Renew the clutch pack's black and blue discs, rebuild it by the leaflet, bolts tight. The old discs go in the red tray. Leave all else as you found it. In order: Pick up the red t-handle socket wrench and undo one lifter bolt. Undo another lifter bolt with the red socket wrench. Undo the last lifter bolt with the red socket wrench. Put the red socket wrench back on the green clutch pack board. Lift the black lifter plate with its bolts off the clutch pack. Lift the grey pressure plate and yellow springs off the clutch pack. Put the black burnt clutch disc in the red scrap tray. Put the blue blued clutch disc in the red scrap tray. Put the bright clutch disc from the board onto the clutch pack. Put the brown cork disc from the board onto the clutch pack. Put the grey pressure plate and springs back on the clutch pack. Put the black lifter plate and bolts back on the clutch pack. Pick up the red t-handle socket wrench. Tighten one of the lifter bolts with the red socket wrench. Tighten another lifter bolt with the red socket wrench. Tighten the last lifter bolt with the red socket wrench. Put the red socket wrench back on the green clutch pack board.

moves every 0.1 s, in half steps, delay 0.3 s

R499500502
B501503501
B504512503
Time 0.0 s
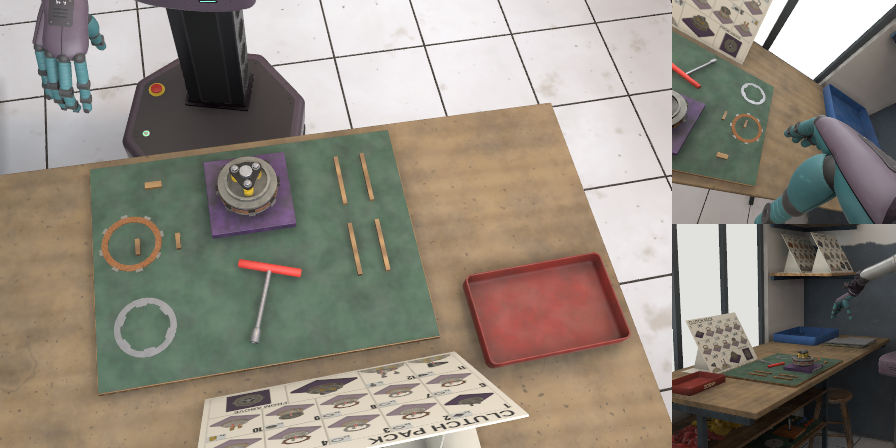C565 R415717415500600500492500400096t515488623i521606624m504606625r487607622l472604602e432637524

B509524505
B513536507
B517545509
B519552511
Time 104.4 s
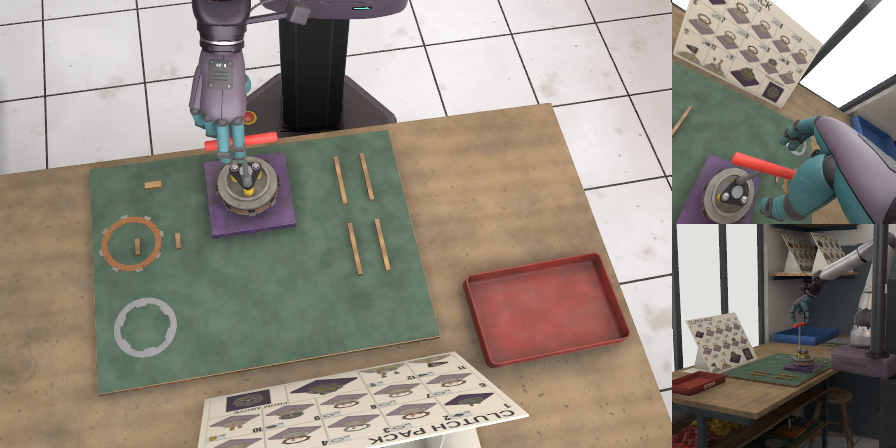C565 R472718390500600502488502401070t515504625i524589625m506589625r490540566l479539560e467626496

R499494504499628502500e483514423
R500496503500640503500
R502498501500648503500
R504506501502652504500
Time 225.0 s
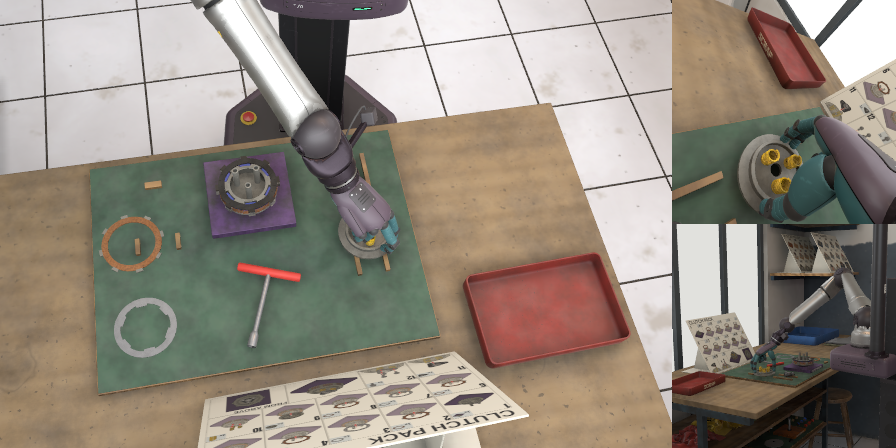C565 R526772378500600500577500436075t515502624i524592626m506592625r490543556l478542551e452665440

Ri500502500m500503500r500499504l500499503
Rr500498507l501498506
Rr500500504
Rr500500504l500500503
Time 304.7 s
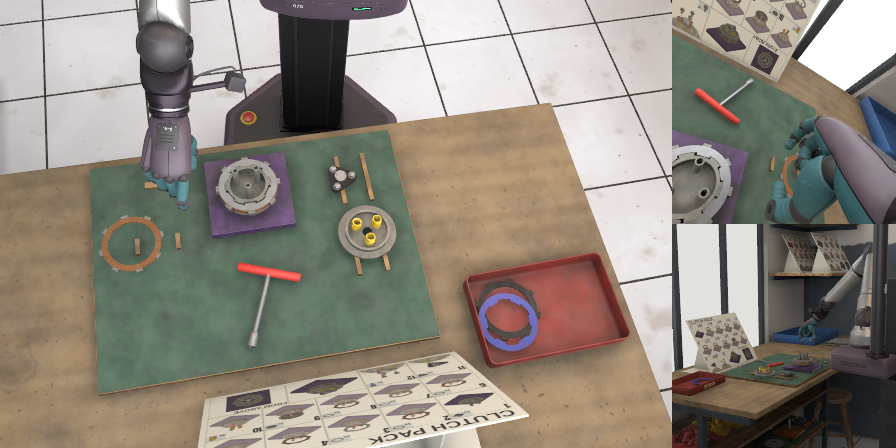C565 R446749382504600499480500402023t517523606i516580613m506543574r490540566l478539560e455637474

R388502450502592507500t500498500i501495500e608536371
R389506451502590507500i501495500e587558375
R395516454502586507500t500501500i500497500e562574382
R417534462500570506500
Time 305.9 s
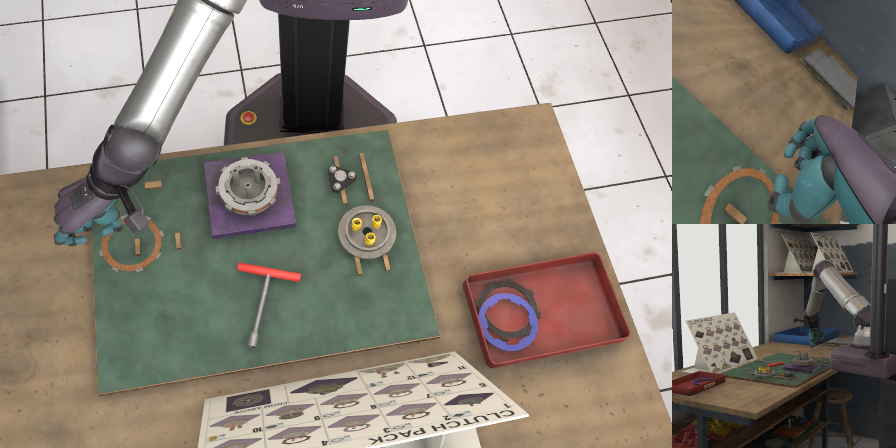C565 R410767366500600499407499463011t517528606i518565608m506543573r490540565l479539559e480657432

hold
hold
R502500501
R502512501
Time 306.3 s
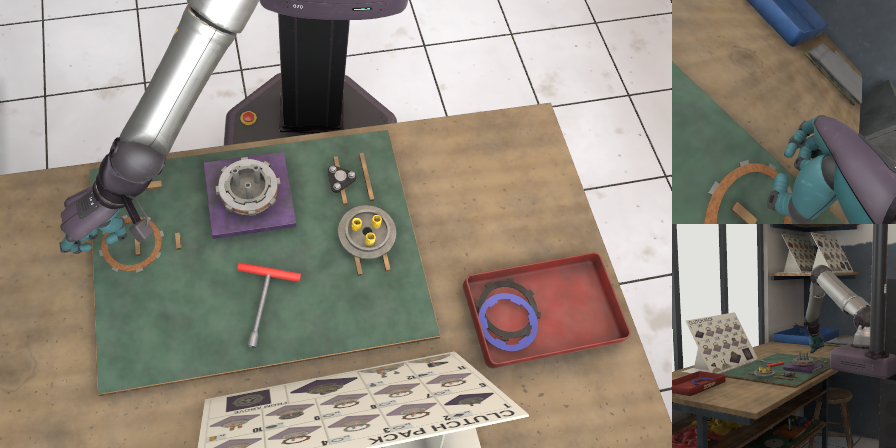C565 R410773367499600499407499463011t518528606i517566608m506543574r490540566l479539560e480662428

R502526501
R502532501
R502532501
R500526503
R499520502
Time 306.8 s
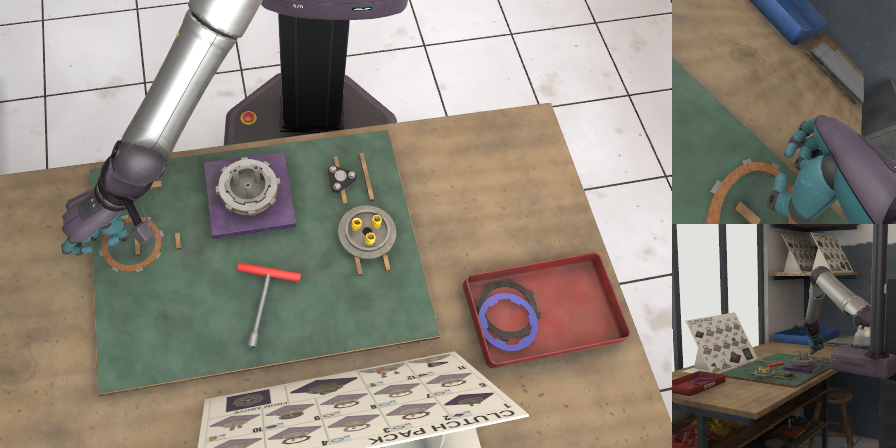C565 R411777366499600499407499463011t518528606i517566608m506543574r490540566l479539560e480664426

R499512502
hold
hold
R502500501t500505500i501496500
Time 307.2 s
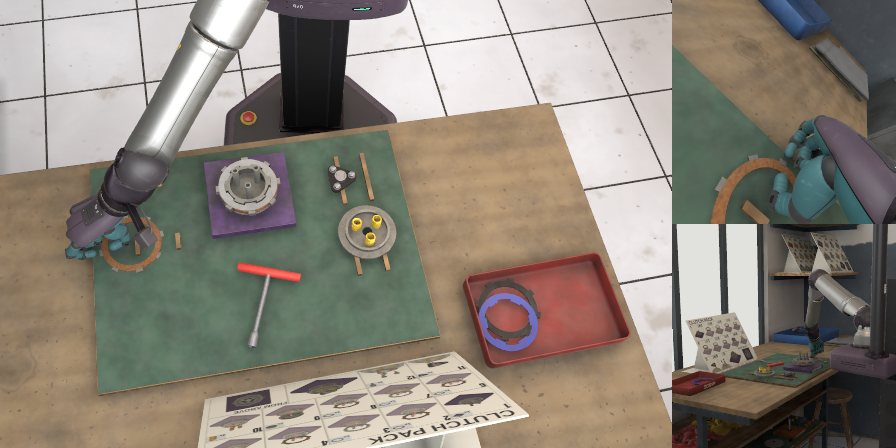C565 R411780367499600499407499463011t518528606i517566608m506543574r490540566l479539560e480667425

hold
Ri500495500
Ri500496500
Ri500496500
Rt500501500i501496500
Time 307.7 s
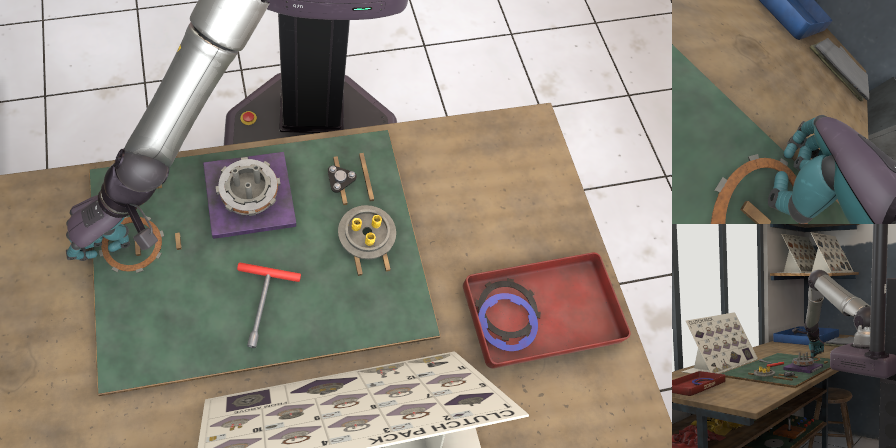C565 R410781366499600499407499463007t518531606i518563607m506543574r490540566l479539560e481667425

Rt500502500i501496500
Rt500499500i499500500
Rt500501499i500498499m500500499r500500499l500500499
Rt500504498i500496498m500500497r500500497l500500497
Rt500505498i501495498l501500497
Ri501494498m500500497r500500497
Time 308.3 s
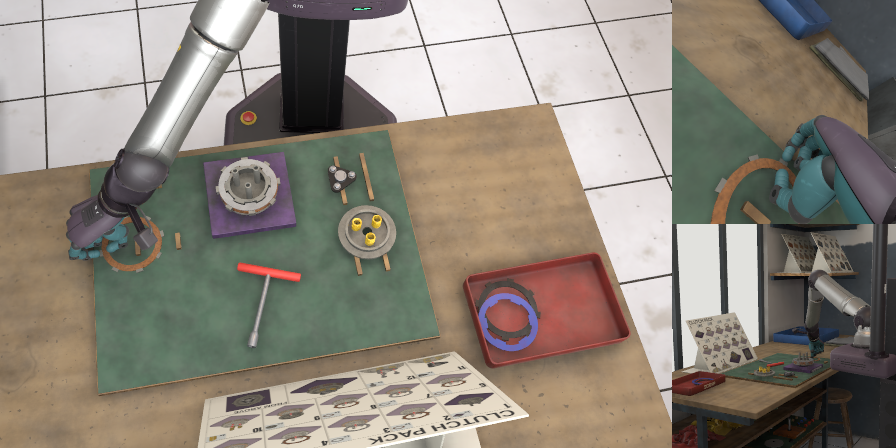C565 R410781366499600499407499463003t518533606i518560608m506543574r490540566l479539560e481667425

Rt500505498m500500497r500500497l501501498
Rm500500497l501500498
Rm500500497r500500497l500500498
Rm500500497r500500497l500500498
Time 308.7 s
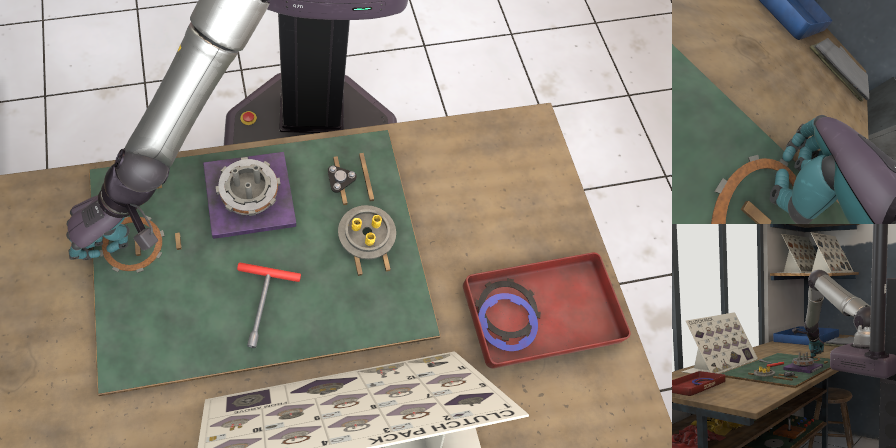C565 R410781366499600499407499463003t518533606i518559608m506543570r490540562l479540557e481667425

hold
Rm500500497r500501497l500501498
hold
hold
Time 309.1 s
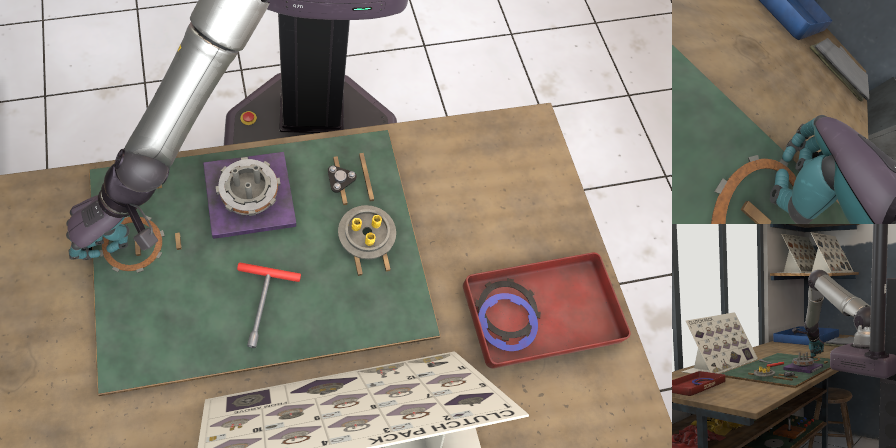C565 R410781366499600499407499463003t518533606i518559608m506543567r490540559l479540554e481667425

R500498503m500501498r500501499l500501498
R500496503
R500494503
Rt500506497m500501499r499501499
R502490501
R502486501
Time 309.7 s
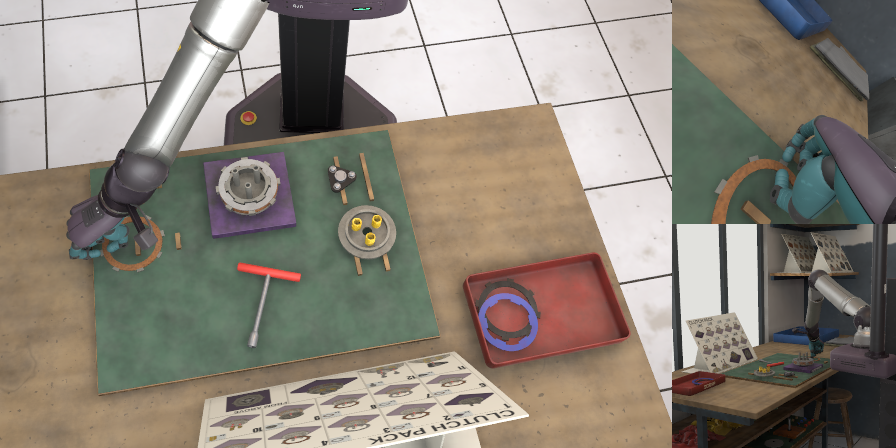C565 R411780366499600499407499463003t518533607i518559608m506544563r490542557l478542551e481667425

R502480501
R500476503
R499470502
R499466502
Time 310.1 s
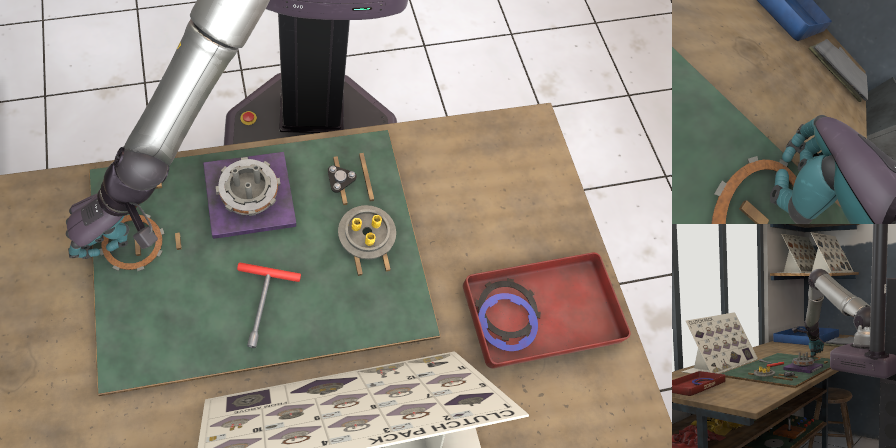C565 R411779366499600499407499463004t518533607i518559608m506545562r490542556l478542551e481666425

R499472502
R500484503
hold
hold
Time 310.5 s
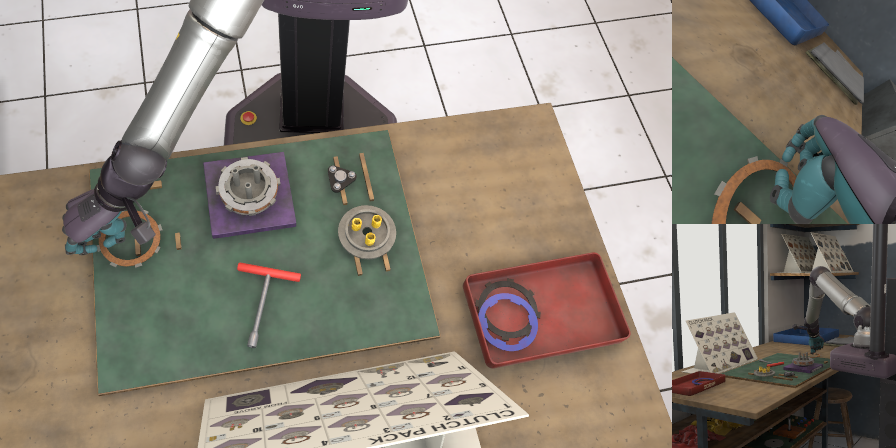C565 R410774366499600499407499463004t518533607i518559608m506545562r490542556l478542551e481663427

hold
R502468501
R502436501
R503406503
R510394506500498500500
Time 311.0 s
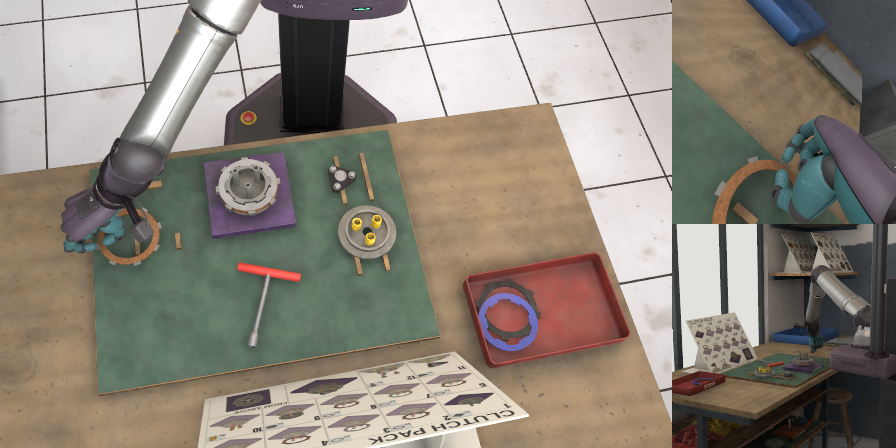C565 R411773367499600499407499463004t518533607i518559608m506545562r490542556l478542551e481662428

R535402514500490500500
R563418524500480500500e527424562
R592448533498472499500e538428561
R608472539498466499500e547438555
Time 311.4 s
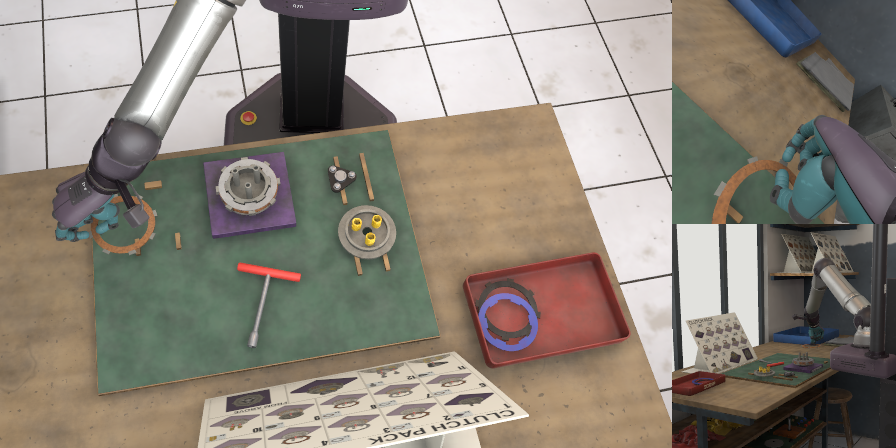C565 R411759367499600499407499463004t518533607i518559608m506545562r490542556l478542551e481654433

R619490542497464500500e555448549
R622496545497464500500e560454547
R623498546497464500500
R622500545497464497500
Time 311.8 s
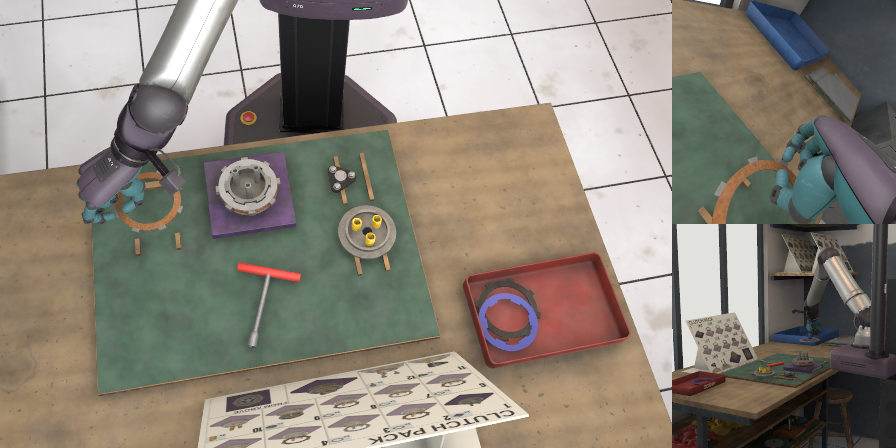C565 R428751372499600498416498446004t518533607i518559608m506545562r490542556l478542551e490641444

R622500545497462497500
R619500545497462497500
R607504540497466500500
R588510535498474499500
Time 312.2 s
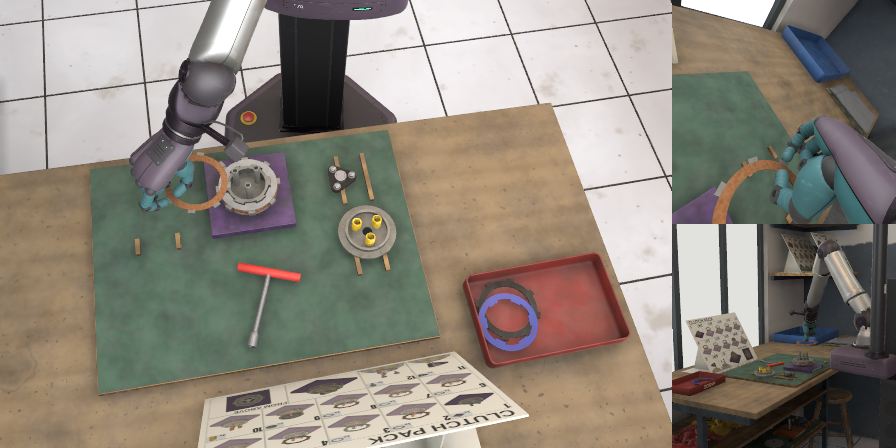C565 R446750378500600496426497432004t518533607i518559608m506545562r490542556l478542551e498636450

R559522523500482500500
R531532513
R510542506
R500544503
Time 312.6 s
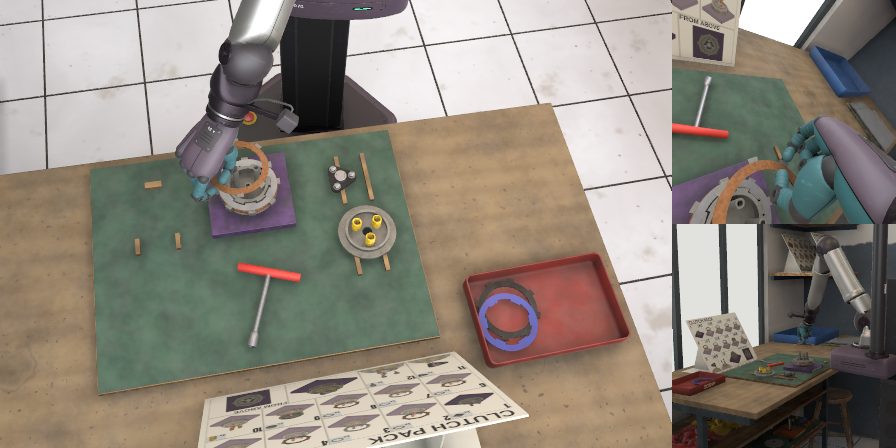C565 R463751384501600495440496420004t518533607i518559608m506545562r490542556l478542551e508632456

R499546502
R497544503
R499532502
hold
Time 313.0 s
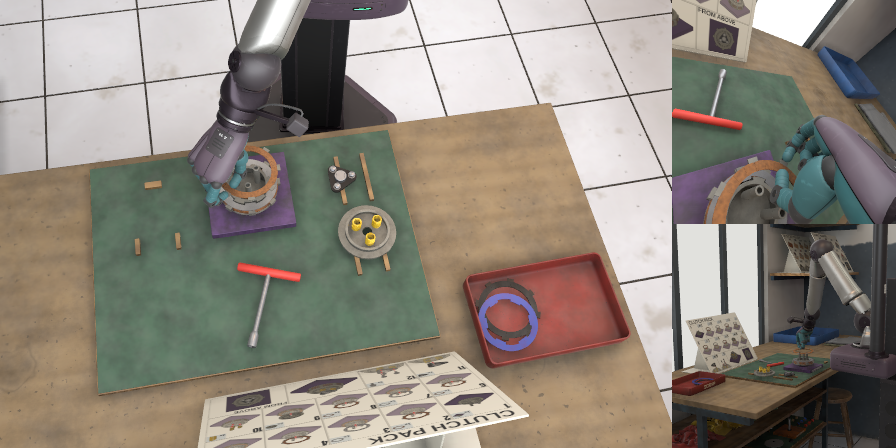C565 R465758385501600495442496418004t518533607i518559608m506545562r490542556l478542551e513636451

hold
hold
hold
hold
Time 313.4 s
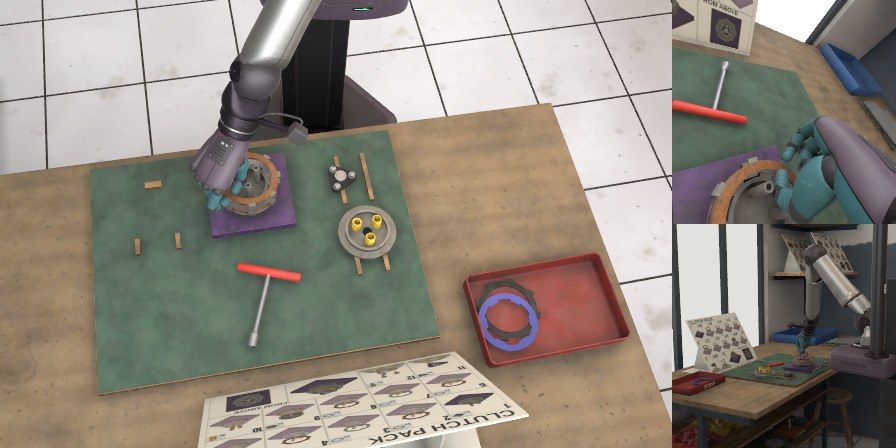C565 R465763385501600495442496418004t518533607i518559608m506545562r490542556l478542551e516641446

R499506502498500499500
R497514503
R497518503500502497500
R497518503
R497514500
R497510500t501504498i501496498r500501500
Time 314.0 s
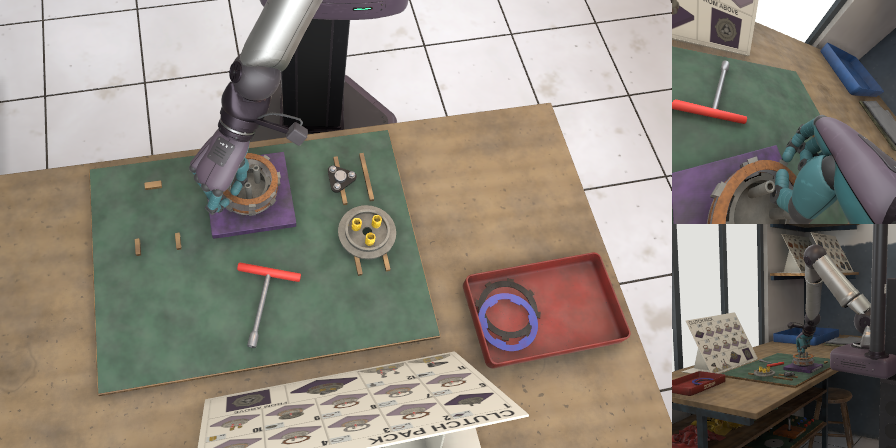C565 R465764385501600495442496418004t518533607i518559608m506545562r490542556l478542551e517642445

Rt500502499i500499499r500501500
R499502502t500499500i500501500r500499500
Rt500497500i500503500r500499500
R499500502t500495500i500505500
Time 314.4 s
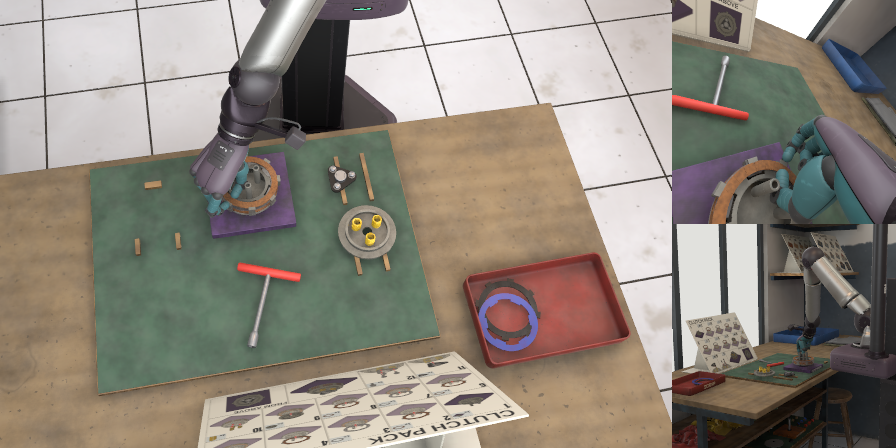C565 R465767385502600495442497419004t518533607i518559608m506545562r490542556l478542551e517643442

Rt500496500i499505500m500499504r500499502l500499501
Rt500498500m500499506r500499506l501498506
Rr500499506l500499504
Rm500500506l500499503
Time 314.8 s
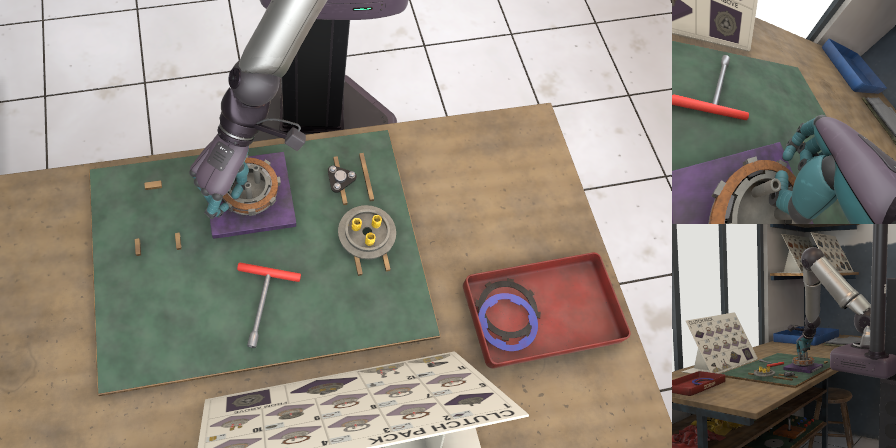C565 R465767385502600495442497419009t518529607i518563608m506545562r490542556l478542551e517644442

Rm500500506r500500502l500500502
Rr500500502
Rr500500502
Rm500500501r500500502l501500502
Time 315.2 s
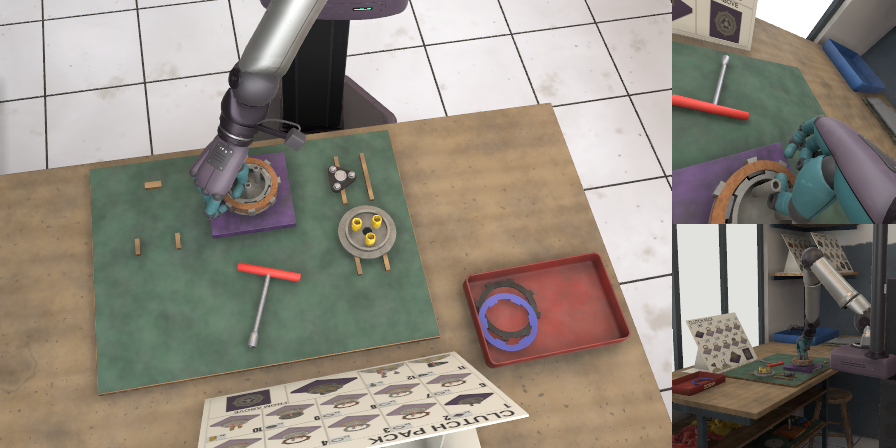C565 R465767385502600495442497419011t518528607i517565608m506544569r490541562l478540555e517644442

Rr500500502
Rm500500501
Rl500500501
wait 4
R497498503
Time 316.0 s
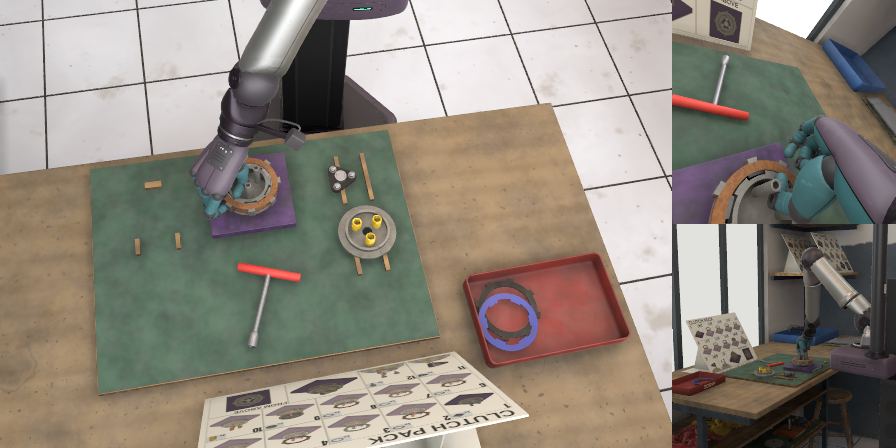C565 R465767385502600495442497419011t518528607i517565608m506544574r490541566l478540559e517644442

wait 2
R499484502
R499468502
R499446502
R497436503
R499448502
hold
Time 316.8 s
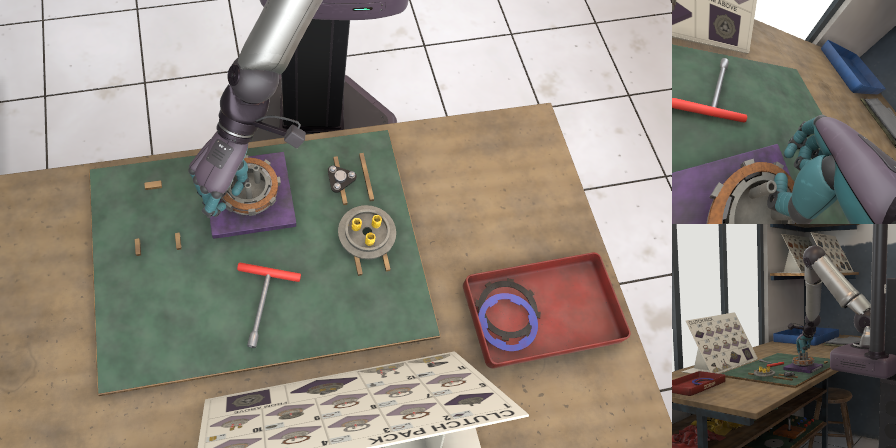C565 R465764385502600495442497419011t518528607i517565608m506544574r490541566l478540559e516642444

R499488502
hold
hold
hold
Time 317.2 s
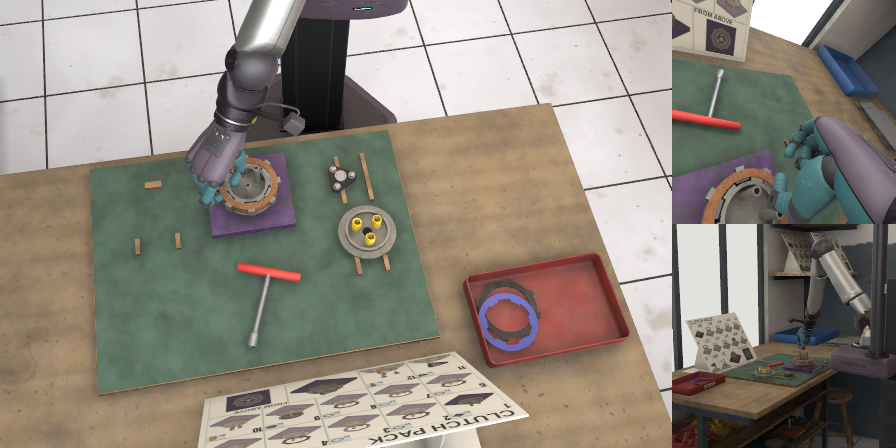C565 R465757385502600495441497419011t518528607i517565608m506544574r490541566l478540559e511635452

R499476502
R500452500
R499434502
R500434503
R500452503
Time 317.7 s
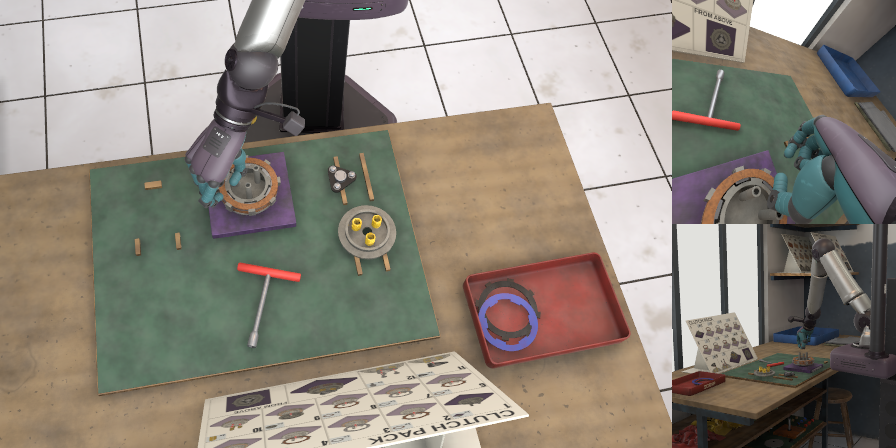C565 R465756385502600495442497419011t518528607i517565608m506544574r490541566l478540559e511635452

hold
R499490502
hold
hold
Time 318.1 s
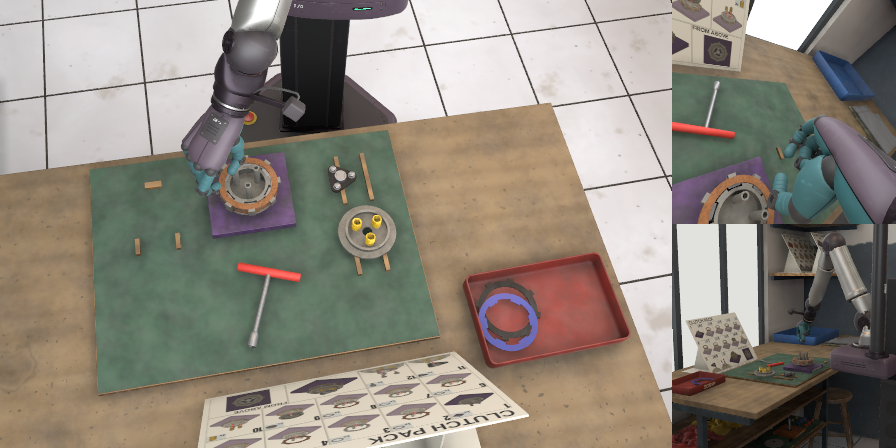C565 R465746385502600495442497419011t518528607i517565608m506544574r490541566l478540559e505629462

hold
Rt500499501i500503501m500500501
Rt500488511i499517507m499502508r500499505l500499502
Rt500466515i498536509m498525534r498509529l501498514
Rt497445504i502551501m498565539r496544548l497519540
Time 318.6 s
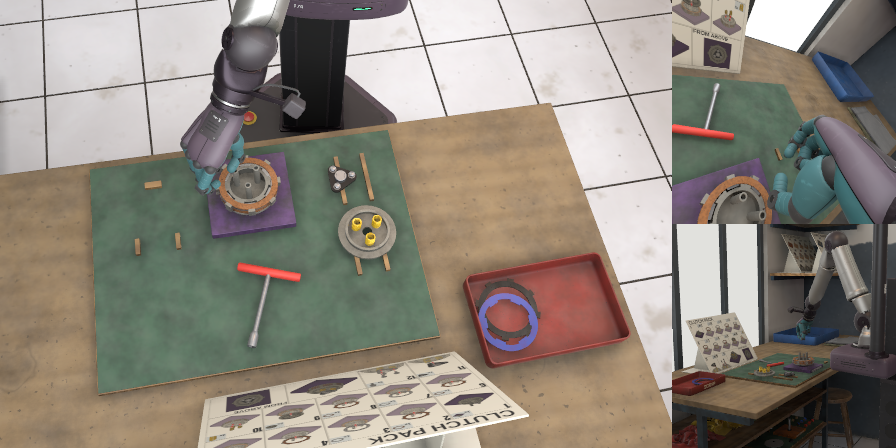C565 R465745385502600495442497419011t518528607i517565608m506544574r490541566l478540559e504628463

Rt495449491i505543494m499580523r494581535l492562539
Rt495467485i503528490m500559502r498580509l488584510
Rt500488490i503513493m500526493r502544493l493564488
Rt501496495m500511495r503517492l499528483
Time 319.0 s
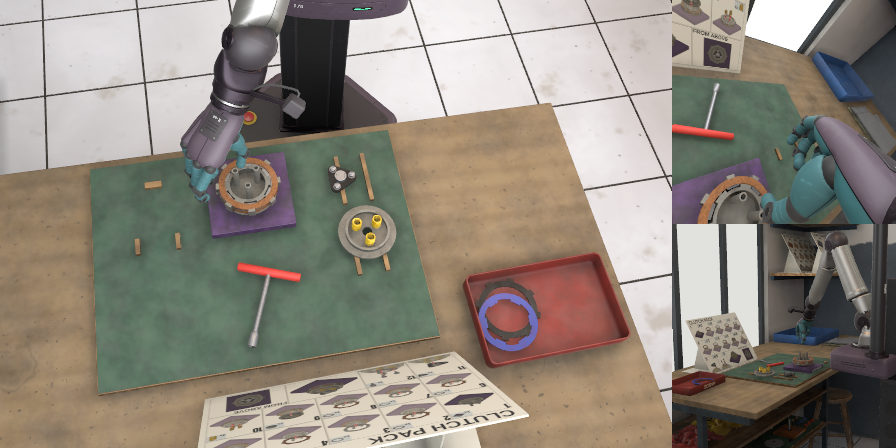C565 R465745385502600495442497419096t517486620i517610616m504584615r486562608l478544589e504628463

Rt502499498i501502499m500506497r502507496l501509490
R500500503500490500500t501507507i500489510m500491509r501493508l503496504
R502502507500476500500t500512509i500488510r500490509l502491509
R505504509498462499500t500511508i500487510m500488509r500488509l502495505
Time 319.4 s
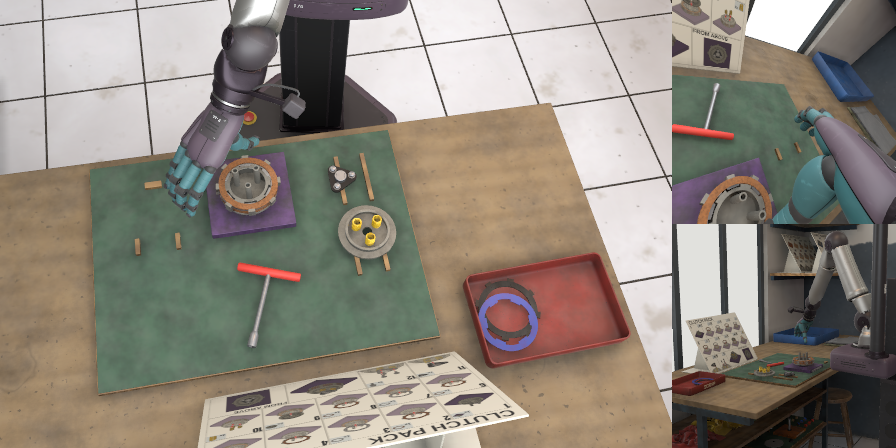C565 R465745385502600495442497419096t515464607i521629607m504627610r487625607l469621589e504628463

R504502511498456499500t500509506m500494504l501495504
R505502509498456499500t500500501i500498500m500500499
R505500509500460500500t500493496i500498501m500499501
R506502508500462500500t500497498
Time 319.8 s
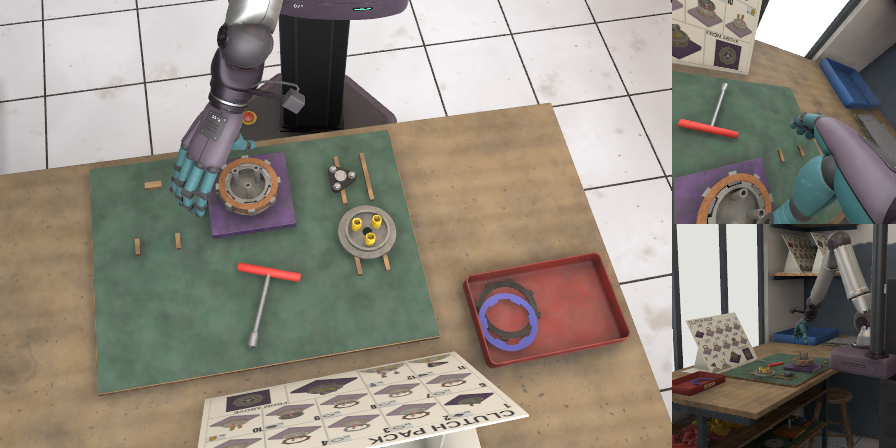C565 R465746386502600495450497413096t515474615i521618617m504618618r488619615l471615594e498627465

R506502508500462500500t500501500i500499501
R506502508498462499500e364530550
R505500509498460499500t500504502
R504498508497458500500t500503502m500499500
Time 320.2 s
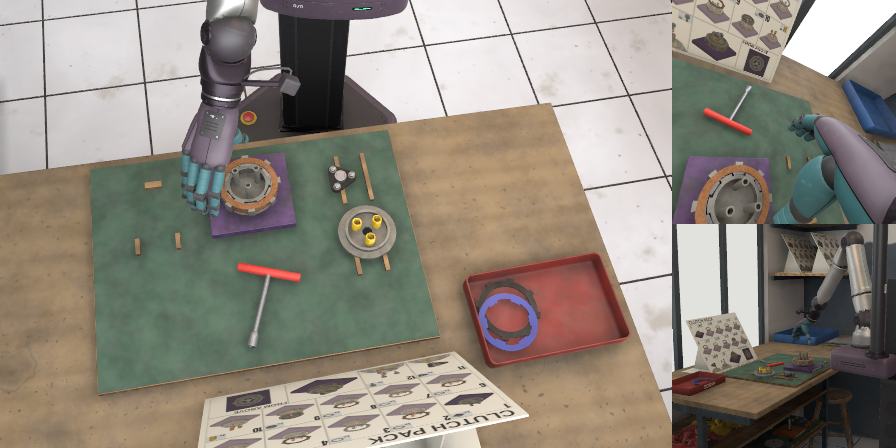C565 R466746387503600496472497404096t515472614i521615619m504616620r488616616l473610598e481627471

R504496508496456499500t500505502i500497501m500498500e344580568
R506498508496448499500t500501500i500501500m500499500e340606569
R511500512498434499500i500501500m500501500l499502498e330646569
R514502514498420499500t500499500m500501500e332682563
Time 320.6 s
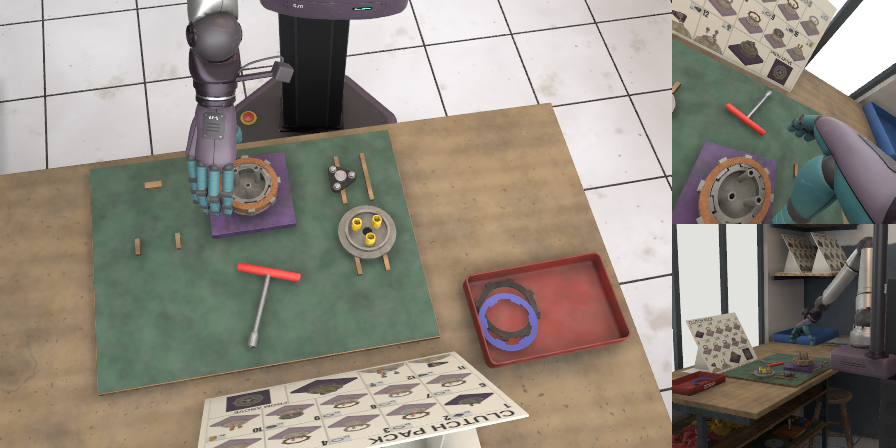C565 R467747389504600498494498400096t515477617i521614619m504616620r488616616l473610598e458633479

R513500516498412499500t501499500
R513502516498408499500t501500500l499502498
R514504517498408499500t499500500
R516508518498408499500t499500500l499504497
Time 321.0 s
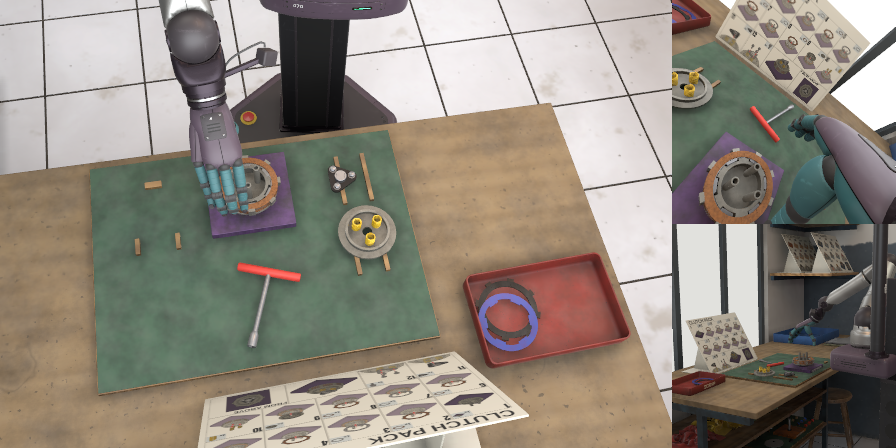C565 R469748390505600499528498404096t515479618i521615619m504615620r488616616l473609599e432654489

R517512517498408499500e473614454
R517522517500410500500l499505496e486596442
R516534516500414500500l500503498
R514548514500430500500
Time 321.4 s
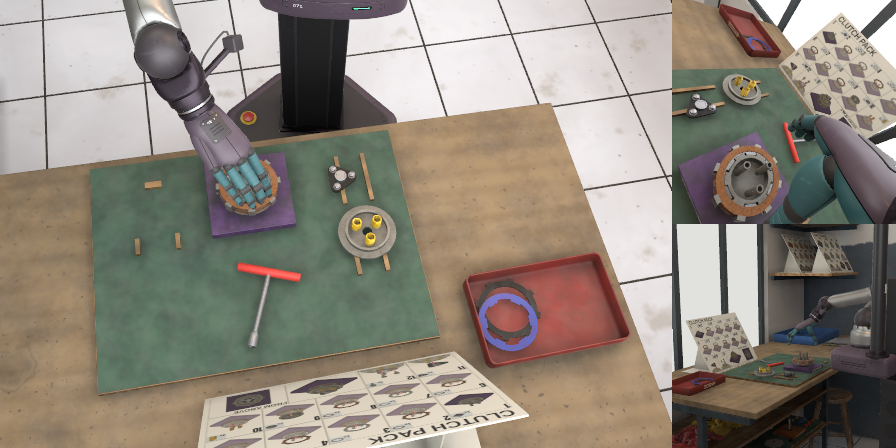C565 R470749393505600501571497430096t515479618i521615619m504615620r488616616l472609599e417681491

R509560511500456500500l500501499
R505554507
R503536503
hold
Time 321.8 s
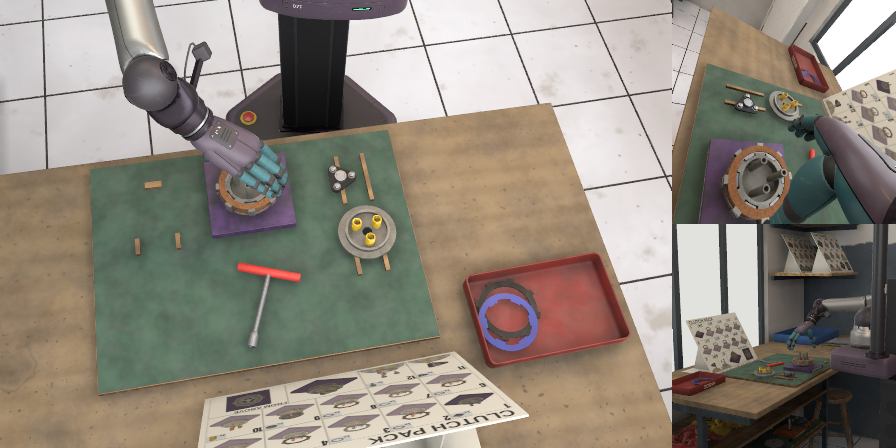C565 R473753395505600502596496471096t515479618i521615619m504615620r488616616l472613596e415695482

R502504501
hold
hold
hold
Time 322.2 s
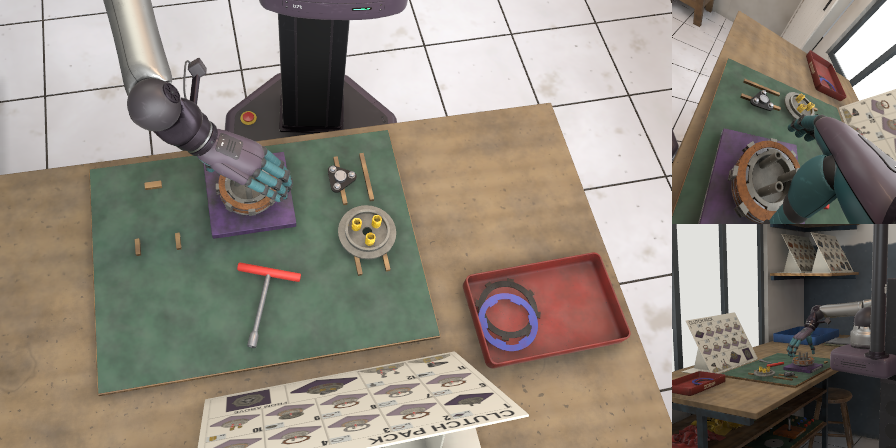C565 R473761396505600503598496480096t515479618i521615619m504615620r488616616l472613596e415699479

hold
R503498503
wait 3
R502508501
R500518500
R501526498
R501526498e501518493
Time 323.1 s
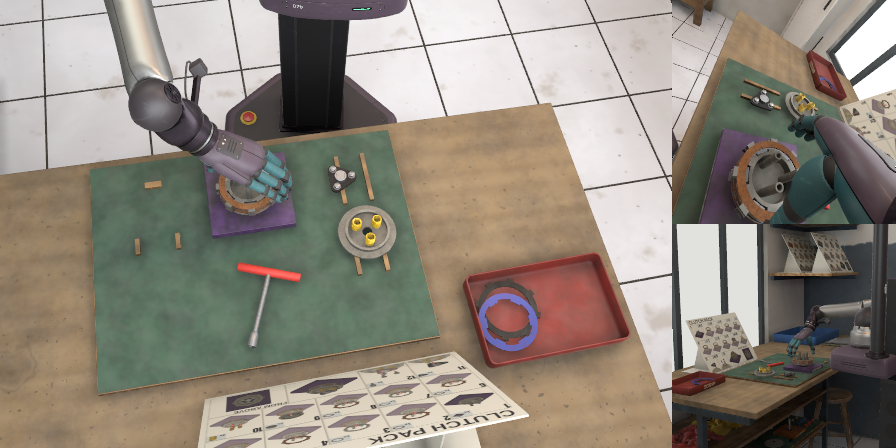C565 R473761396504600503598496480096t515479618i521615619m504615620r488616616l472613596e415699479

R503520500e500516497
R502510501e500514497
hold
Rt500505503i500493504m500494504r500495504l500494504
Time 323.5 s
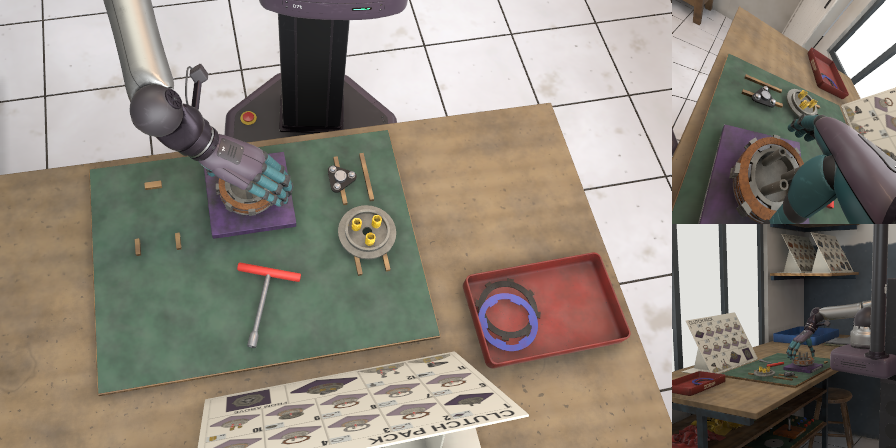C565 R473764395504600503598496480096t515479618i521615619m504615620r488616616l472613596e416701478

Rt500511506i500488506m500488505r500489506l500489508
Ri500487505m500488504r500488505
Rt500512504i500488503m500488502r500487502l500491506
Rt500499499i500492501m500488500r500487500l500492504
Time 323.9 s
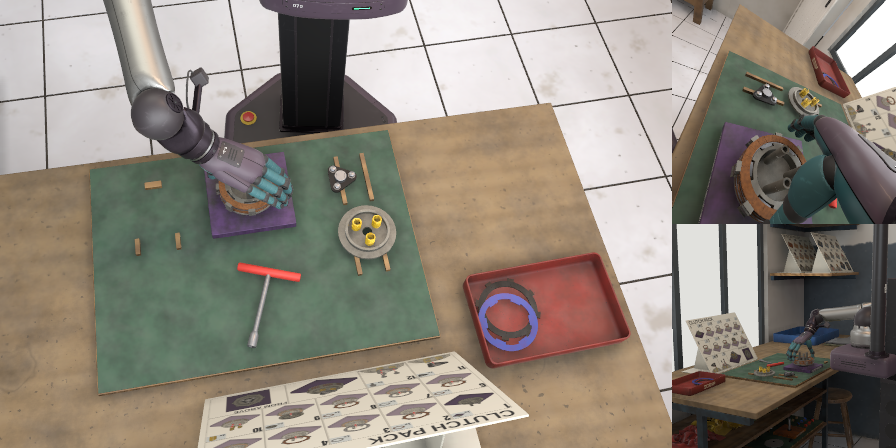C565 R473766395504600503598496480096t515479618i521614620m504614621r488615617l472612597e415703478

Ri500498501m500487500r500488500l500491504
Rt500505502i500497501m500501500r500499500l500497502
Rt500511504i500496501m500503501r500499500
Rt500512504
